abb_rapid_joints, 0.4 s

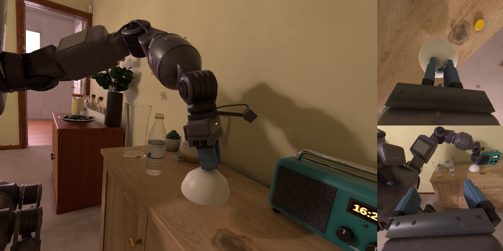R joints 70 41 13 134 -62 71 -6, 481 -118 405, -17 98 -7, 98 18 0, 94. L joints -29 134 29 77 113 -52 -139, 735 563 144, 21 21 -95, 51 -86 -8, 20. Torso joints 115. Camera 1037 247 297, -77 61 -17, 60 79 12
T_ROB_R: MoveAbsJ [69.6,40.9,12.6,134.5,-61.9,71.3,-6.3], vmax, fine, tool0;
T_ROB_R: g_MoveTo 94.0;
T_ROB_L: MoveAbsJ [-29.0,133.8,29.4,77.5,112.8,-51.8,-139.1], vmax, fine, tool0;
T_ROB_L: g_MoveTo 20.5;
Set_torso [114.8];

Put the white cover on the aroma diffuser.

T_ROB_L: MoveAbsJ [-13.0,132.3,22.1,81.5,107.0,-73.1,-125.8], vmax, fine, tool0;
T_ROB_L: g_MoveTo 0.0;
